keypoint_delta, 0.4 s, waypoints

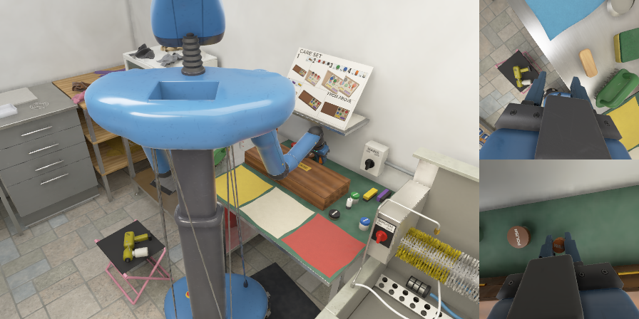R 445 1041 1559, 32 90 30, 70 0 -72, 23. L -328 942 1634, 2 94 35, 100 0 -5, 50. Base. Camera 1949, 0 56 83, 100 0 0

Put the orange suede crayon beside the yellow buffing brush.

R580497375504501496497501503 L500500500 B500500500
